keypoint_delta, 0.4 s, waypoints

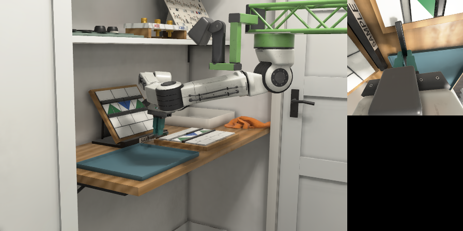R -65 366 1827, -8 100 2, 85 8 -52, 13. Base. Camera 438, 0 16 99, 100 -1 0

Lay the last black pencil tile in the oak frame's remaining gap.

R564500576506500495484498508 B500500500
